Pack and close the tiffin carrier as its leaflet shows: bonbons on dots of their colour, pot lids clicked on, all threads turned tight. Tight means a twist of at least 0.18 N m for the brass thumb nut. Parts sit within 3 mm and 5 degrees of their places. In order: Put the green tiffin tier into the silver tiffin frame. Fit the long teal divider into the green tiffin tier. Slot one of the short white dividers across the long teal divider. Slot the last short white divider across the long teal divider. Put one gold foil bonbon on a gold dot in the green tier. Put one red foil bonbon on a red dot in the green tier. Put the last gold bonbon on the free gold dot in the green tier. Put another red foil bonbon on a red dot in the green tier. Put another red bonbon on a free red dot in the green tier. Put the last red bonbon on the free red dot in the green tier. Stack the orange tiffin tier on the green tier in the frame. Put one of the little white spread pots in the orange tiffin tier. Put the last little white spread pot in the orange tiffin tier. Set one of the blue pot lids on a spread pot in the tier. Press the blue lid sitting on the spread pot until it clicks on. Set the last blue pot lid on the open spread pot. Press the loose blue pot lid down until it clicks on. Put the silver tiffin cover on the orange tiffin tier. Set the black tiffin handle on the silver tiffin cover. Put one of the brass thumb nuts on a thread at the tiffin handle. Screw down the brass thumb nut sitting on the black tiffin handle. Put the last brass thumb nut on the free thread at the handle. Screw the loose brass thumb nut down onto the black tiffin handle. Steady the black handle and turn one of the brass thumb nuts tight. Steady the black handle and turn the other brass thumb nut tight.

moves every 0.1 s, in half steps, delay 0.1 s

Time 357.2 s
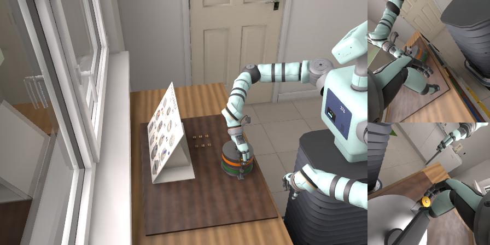C538 R547758515499600500537501407028t512519605i520559605m505560605e568705602 L583749459500600500521500402030t513482605i520440605m505439605e639685390

R502496500500402500500t501505500i500496500m500494500
R502496500500422502500
R502496502502448502500t500505500i500496500
Rt500501500i500501500m500499499
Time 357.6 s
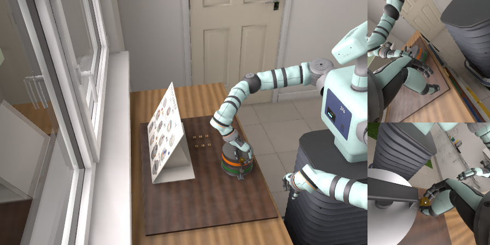C538 R547758515500600499586499449021t513522605i520557605m505555606e565707586 L583749459500600500521500402030t513482605i520440605m505439605e639685390

R502498504502496500500t500505499i499499500m500498499
R502498504500500500500t500509497i499497499m500496498
hold
R502496504500512500500t500508498i500496499m500494498
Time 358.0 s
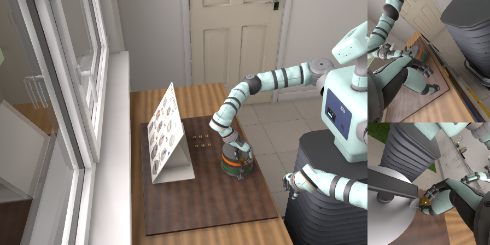C538 R547758515500600500589500454019t513524604i520556605m505556605e565707583 L583749459500600500521500402030t513482605i520440605m505439605e639685390

R504496502500536500500t500504499i500498500m500496499
R504498504500566502500
R502498504500590502500t501505499e510496579
R502496504500604500500t502506499
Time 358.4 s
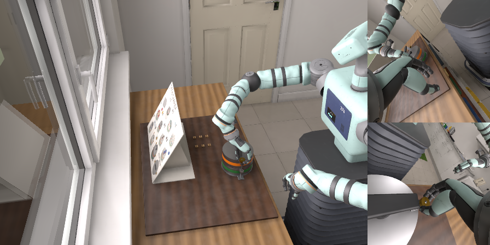C538 R547758515499600501567501426019t511523604i520556605m505554605e566708590 L583749459500600500521500402030t513482605i520440605m505439605e639685390

R502496504500608500500t503506499
R502498504498606500500
R502498504498602500500
R504498502498600500500i499497499
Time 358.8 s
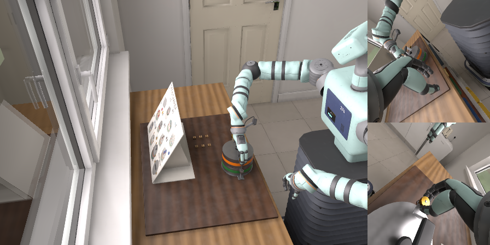C538 R547758515500600501494501400019t512524604i520557605m505555605e569702605 L583749459500600500521500402030t513482605i520440605m505439605e639685390

R506498502500600500500
R504496500498604500500
R502496500498608502500
R502496500500610502500
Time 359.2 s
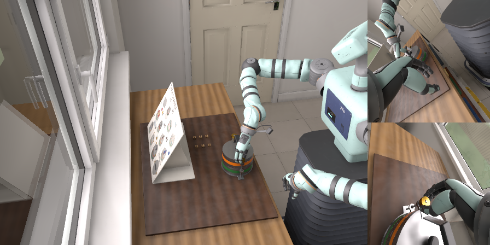C538 R547758515501600501426501432019t512524604i520556605m505555605e568698605 L583749459500600500521500402030t513482605i520440605m505439605e639685390

R502496500500608502500
R502496500502602504500
R502496500502584504500
R500496500502560502500t501503500i500498500m500498500
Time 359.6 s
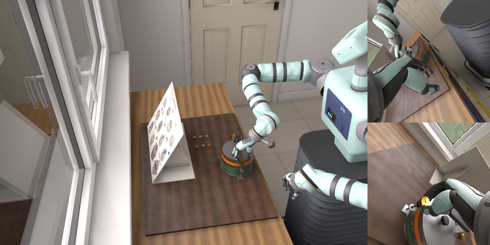C538 R547758515501600500400501503019t512524604i520556605m505555605e564697590 L583749459500600500521500402030t513482605i520440605m505439605e639685390

R502496502502532502500t500501500i500499500m500499500
R502498502500498502500t501500500i500501500m500501500
R502500502500448500500t501499500i500502500m500502500
R502498502500408498500t501498500i500503500m500503500
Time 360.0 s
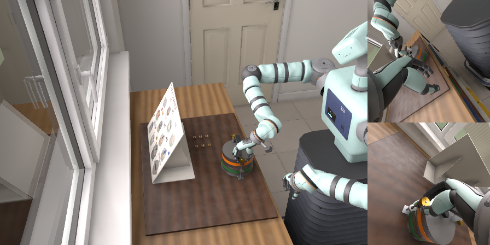C538 R547759515500600500401500514021t512523605i520557605m505556606e564695583 L583749459500600500521500402030t513482605i520440605m505439605e638685390

R502498504500392500500t500497500i500503500m500503500e515524593
R502498504500390502500
R502496502498390500500i500501500m500503500
R502496502498390498500t500498500
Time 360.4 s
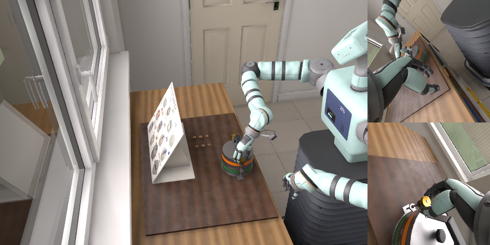C538 R548759515500600502421501439027t512520605i520560605m505559606e567700601 L583749459500600500521500402030t513482605i520440605m505439605e639685390

R502498502498394498500m500501499
R498496502498398500500
R496496500498398500500
R500496500498394498500t501500500
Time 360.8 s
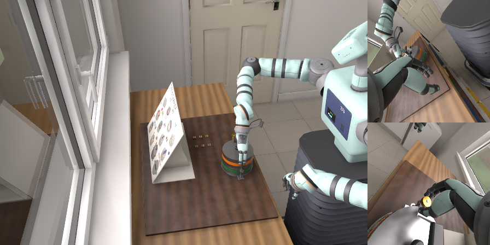C538 R547759516499600501488501401029t512519605i520560605m505560605e569697607 L583749459500600500521500402030t513482605i520440605m505439605e639685390

R502496500498390498500
R504496500498388500500t501503500i500497500m500498500
R504496500500388500500t500505500i500495500m500496500
R504496500500400500500t500505500m500496500
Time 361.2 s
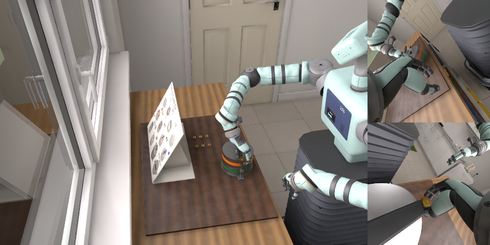C538 R547759515500600500565500424026t513520605i520559605m505560605e566706596 L583749459500600500521500402030t513482605i520440605m505439605e639685390

R502496500500458502500t500504500i500496500m500496500
R502496502502524502500t500501500i500499500m500501500
R502498504502570502500t500506498i500498499m500499499e506494558
R502498506500592500500
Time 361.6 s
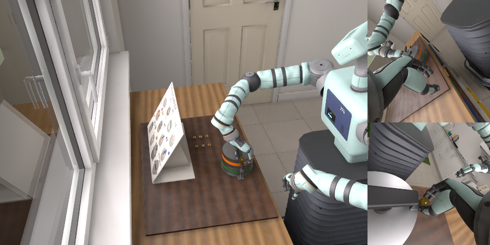C538 R547759515500600500569500427021t513522605i520556605m505557605e566706592 L583749459500600500521500402030t513482605i520440605m505439605e639685390

R502498504500600500500t501507498i500496499m500497499
R502498502500602500500m500497500
R502498502500602502500
R502496502500598502500t503505499i499496499
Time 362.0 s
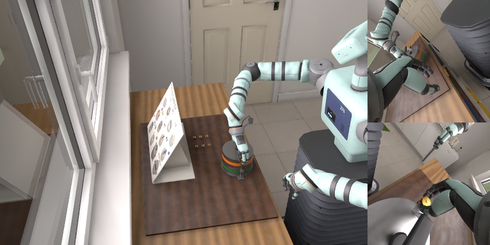C538 R547759515500600501509501400019t512524604i521556605m505556605e568702603 L583749459500600500521500402030t513482605i520440605m505439605e639685390

R504496502498594500500
R504498502498592500500
R502496502500596500500
R502496502500600502500
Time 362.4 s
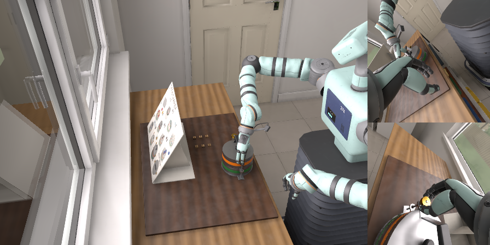C538 R547759515501600501442501419019t512524604i521556605m505556605e568695606 L583749459500600500521500402030t513482605i520440605m505439605e639685390

R502496500500602502500
R502496500500602502500
R500496500502588504500e486484419
R500496500502568504500
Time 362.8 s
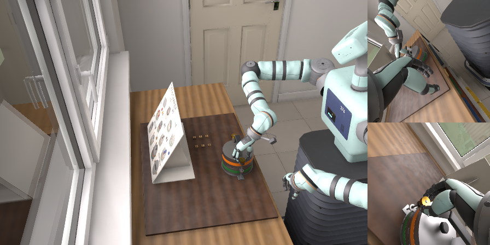C538 R547759515501600500401501487019t512523604i520555605m505556605e565695591 L583749459500600500521500402030t513482605i520440605m505439605e638685390

R502494502502542502500
R502496502502518500500
hold
Rt503504500i499497500m500498499
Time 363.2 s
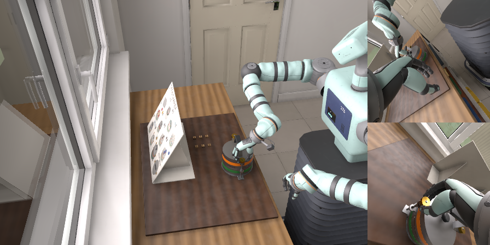C538 R547759515500600500400500507020t512523604i520555605m505556605e564693585 L583749459500600500521500402030t513482605i520440605m505439605e638685390

R502496504
Rt501502500i500499500m500499500
Rt499500499i500500499m500500501
Rt499499499i500501499m500501500
Rt499498500i500502500m500502500
Rt499498500i500503500m500503499
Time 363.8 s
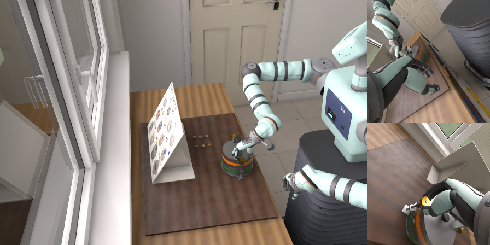C538 R547759515500600500400500506023t513522604i520557605m506557605e564693585 L583749459500600500521500402030t513482605i520440605m505439605e639685390

Rt499497500i500503500m500503500
Rm500503500
Rt500498500i500502500
hold
hold
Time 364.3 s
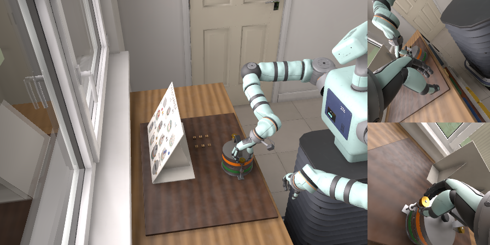C538 R547759515500600500400500506029t512519604i521560605m506561605e564693585 L583749459500600500521500402030t513482605i520440605m505439605e639685390

hold
Lt500497500i500501500m500502500
R502486502 L497488512t500494500i500504500m500505500
R500472502t500499500i499501500m500501500 L488474529500502500500t500494500m500505500
R501452510500494500500 L478464550500504500500i500505500m500505500
R499434520500486500500 L467458569500504500500t500498499i500501500m500501499
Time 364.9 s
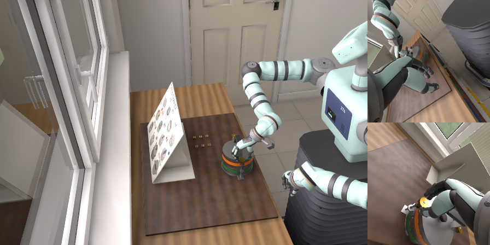C538 R547756515500600500400500506030t512518604i520560605m506561605e564691585 L582747462500600500521500402022t513477605i520443605m505443606e636685391

R497428542500480500500i500501500 L460456581500504500500t500494499i500503500m500503499
R495432569500474500500 L458460587500504500500t500499500m500502500
R495446589500470500500 L458468589500504502500t500497499m500502500
R493462599500468500500 L458474589500504502500t500502500
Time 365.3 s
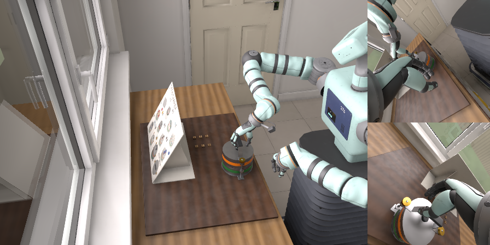C538 R546742524500600501400500492031t512518604i520562605m506562605e567683600 L573738478501600500517500402015t513473604i520446605m505446605e619687397

R492484603500470500500 L456478589500504502500
R494504603500470500500 L456484589500504502500e421500568
R495532589500468500500 L456490589502504500500e427498574
R495560569500470500500 L454494588502504500500
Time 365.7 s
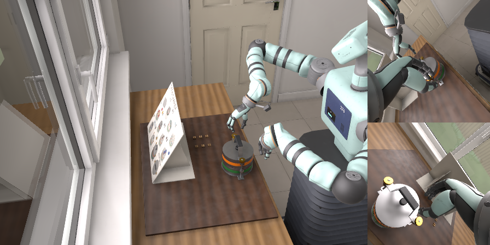C538 R545738546500600500405500469031t512518604i520562605m506562605e580684626 L564734497500600499514499401015t513474604i520447605m505447605e600687411

R497566542502476500500 L454502588500504502500
R499558518502484500500 L456510585500504502500
R502536504500492500500 L456518581502504502500
R504512498 L458528579502504502500
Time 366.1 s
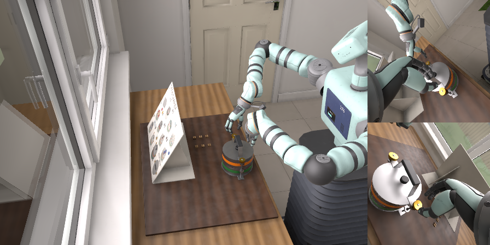C538 R544752556500600501412500452031t512518604i520562605m506562605e588691636 L554735517501600499511499401015t513475604i520447605m505447605e587689429

L469532562502504502500
L481532540
L491524519
hold
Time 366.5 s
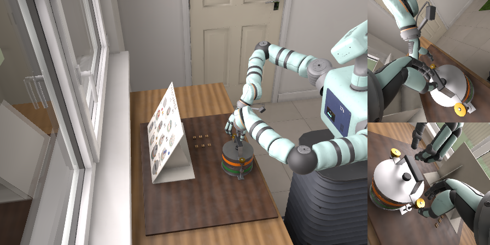C538 R544754556500600500413500451031t512518604i520562605m506562605e589692636 L546742532501600500508499400015t513475604i520447605m505447605e581694445

L502500496500500502500
hold
L502496498
hold
